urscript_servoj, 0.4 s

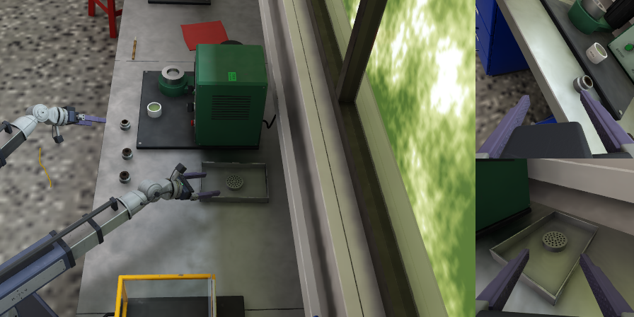R joints 4 81 81 -25 -27 -152, 820 -263 68, 87 -25 -42, -27 -96 0, 80. L joints 16 52 83 36 -45 0, 754 271 31, 79 -20 -57, 22 -78 58, 80. Torso joints 478. Camera -17 -1011 1479, 53 40 -75, 66 -74 7
servoj([0.0617, 0.081, 0.081, -0.4316, -0.4780, -2.6613]) # right
rq_move(0) # right
servoj([0.2805, 0.052, 0.083, 0.6237, -0.7847, -0.0052]) # left
rq_move(0) # left
set_torso([0.478])

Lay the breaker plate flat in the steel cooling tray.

halt
